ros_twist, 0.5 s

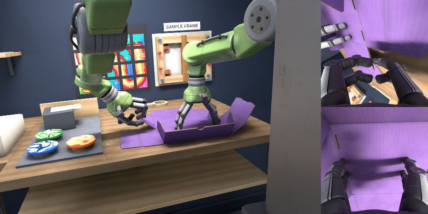R 585 -40 15, 1 0 -100, -1 100 0, 126, tips 19 -74 147, 18 73 147, -18 73 147, -18 -74 147. L 640 160 36, 25 -62 -74, 18 78 -59, 0, tips 0 1 147, 18 -11 108, -18 -11 108, -18 11 108. Base. Camera -223 229 320, 95 -16 -26, -18 -98 -6

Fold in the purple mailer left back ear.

right_twist: {linear: {x: 0.000, y: 0.000, z: 0.000}, angular: {x: 0.00, y: 0.00, z: 0.00}}
right_gripper: {position: 0.117}
right_thumb: {thumb_x: 0.000, thumb_y: 0.000, thumb_z: 0.000}
right_index: {index_x: 0.000, index_y: 0.003, index_z: 0.000}
right_middle: {middle_x: 0.000, middle_y: 0.004, middle_z: -0.001}
right_ring: {ring_x: 0.000, ring_y: 0.000, ring_z: 0.000}
left_twist: {linear: {x: 0.011, y: -0.122, z: 0.033}, angular: {x: 0.08, y: -0.02, z: 0.03}}
left_gripper: {position: 0.000}
left_thumb: {thumb_x: 0.000, thumb_y: -0.002, thumb_z: 0.000}
left_index: {index_x: 0.000, index_y: 0.000, index_z: 0.000}
left_middle: {middle_x: 0.000, middle_y: 0.000, middle_z: 0.000}
left_ring: {ring_x: 0.000, ring_y: 0.000, ring_z: 0.000}
cmd_vel: {linear: {x: 0.000, y: 0.000}, angular: {z: 0.000}}
